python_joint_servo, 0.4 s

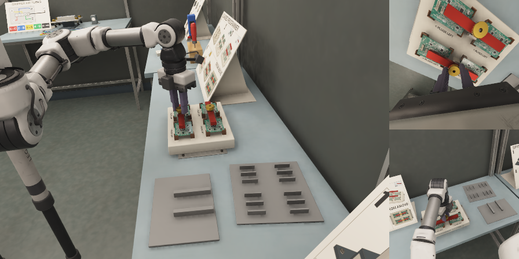R joints -93 101 80 117 76 94 -70, 597 233 90, 1 0 -100, 70 -72 1, 26. Torso joints 585. Base. Camera 625 -538 474, 1 86 -52, 99 -6 -8
arm.servo_j([-1.624, 1.755, 1.389, 2.038, 1.332, 1.639, -1.214])
arm.gripper.move(0.026)
torso.move(0.585)
base.move(0.000, 0.000, 0.000)

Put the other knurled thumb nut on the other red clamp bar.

arm.servo_j([-1.605, 1.685, 1.350, 2.039, 1.377, 1.709, -0.272])
arm.gripper.move(0.016)
